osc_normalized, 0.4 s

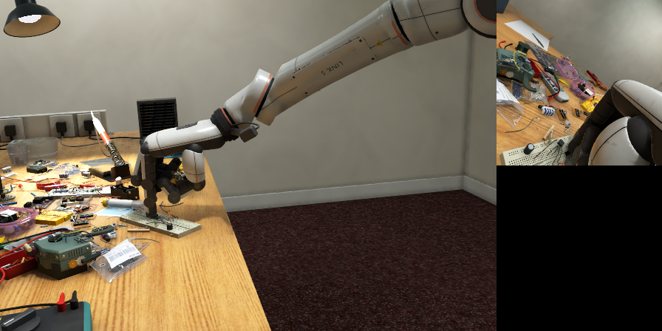R 549 753 769, 5 35 -94, 13 93 35, 0, tips 30 63 114, 25 69 177, 9 62 105, -14 57 94, -32 55 85. Camera -384 711 1064, 96 -14 -24, -16 -99 -5

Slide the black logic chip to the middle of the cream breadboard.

[-0.056, -0.030, 0.001, -0.002, 0.013, -0.060, 1.00, 0.000, 0.000, 0.000, 0.000, 0.000, 0.000, 0.000, 0.000, 0.000, 0.000, 0.000, 0.000, 0.000, 0.000, 0.000]
